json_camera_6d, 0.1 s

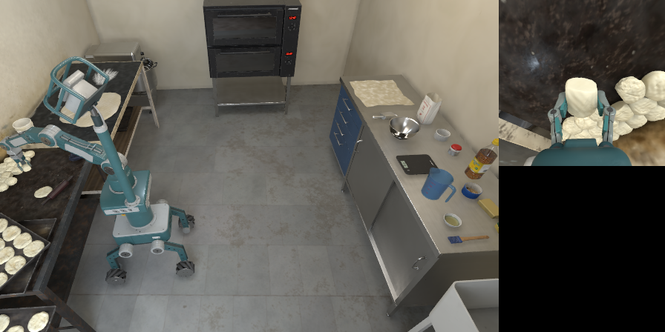R -1447 7 1954, -1 71 70, -62 55 -56, 39. Base. Camera 1457, 0 -71 -70
{"arm": {"position": [-1.447, 0.007, 1.954], "rotation": [0.784, 0.441, -0.437, -0.621, 0.550, -0.558], "gripper": 0.039}, "base": [0.000, 0.000, 0.000]}

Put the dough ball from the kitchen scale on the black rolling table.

{"arm": {"position": [-1.449, 0.013, 1.962], "rotation": [0.784, 0.441, -0.437, -0.621, 0.550, -0.558], "gripper": 0.038}, "base": [0.000, 0.000, -0.001]}
